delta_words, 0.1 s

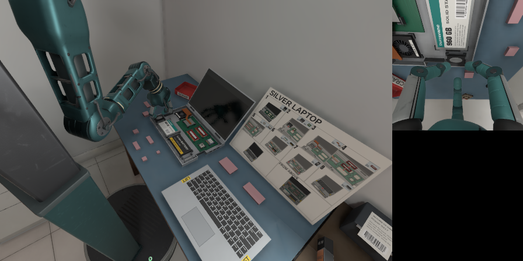R -139 564 649, -15 97 21, -99 -13 -11, 34, tips 0 -25 152, 22 13 153, -21 12 152. Base. Camera 1419, 6 72 69, 100 -8 0

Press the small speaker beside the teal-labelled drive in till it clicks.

R right 1 down 2 away 1 close 3t500503500i497498500m502499500 B500500500
